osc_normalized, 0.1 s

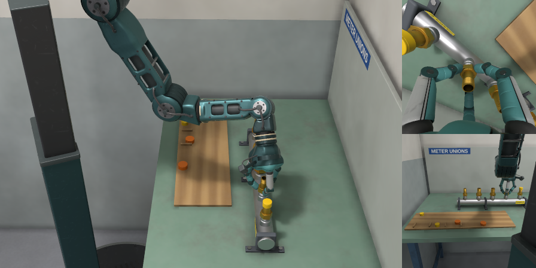R 421 -306 929, 1 1 -100, 19 98 1, 26, tips 0 -22 150, 17 10 152, -18 11 151. Base. Camera -158 -1288 1960, 29 75 -60, 93 -36 0

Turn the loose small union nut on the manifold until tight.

[0.000, 0.000, 0.000, 0.000, 0.003, -0.051, 0.85, 0.000, -0.015, 0.008, 0.025, 0.012, 0.015, -0.026, 0.017, 0.014, 0.000, 0.000, 0.000]
